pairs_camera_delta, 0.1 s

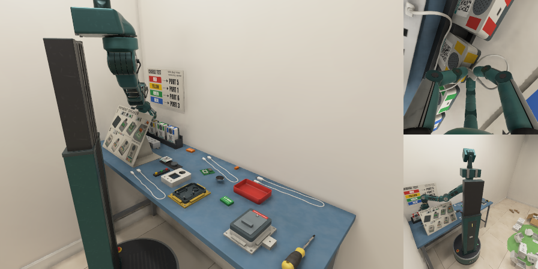R -354 -123 1638, 38 57 73, 59 -75 29, 13, tips 0 -15 151, 13 7 153, -12 7 152. Base. Camera 1404, 0 -94 -33

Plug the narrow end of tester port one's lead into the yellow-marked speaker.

position x=+0 y=-1 z=+1 grip=-12 thumb thumb_x=+0 thumb_y=-1 thumb_z=+0 index index_x=-5 index_y=-3 index_z=-2 middle middle_x=+4 middle_y=-2 middle_z=-2 | base forward=+0 left=+0 turn_left=+0.0
